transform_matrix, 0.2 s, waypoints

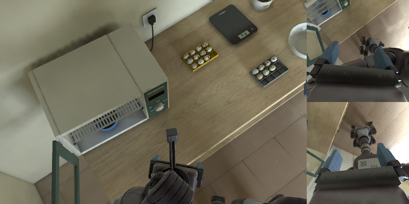R 453 44 539, 1 0 -100, 0 -100 0, 94. L 142 431 612, 48 0 -87, 0 -100 0, 94. Camera -13 410 1378, 38 13 -91, 19 -98 -6
right matrix: 1.000 0.002 0.007 0.453 0.002 -1.000 -0.004 0.044 0.007 0.004 -1.000 0.539; gripper: 0.094
left matrix: 0.875 -0.001 0.485 0.142 -0.001 -1.000 0.001 0.431 0.485 -0.001 -0.875 0.612; gripper: 0.094

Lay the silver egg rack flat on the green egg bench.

right matrix: 1.000 0.001 0.009 0.455 0.001 -1.000 -0.004 0.044 0.009 0.004 -1.000 0.558
left matrix: 0.866 -0.001 0.501 0.134 -0.001 -1.000 -0.001 0.431 0.501 0.001 -0.866 0.635
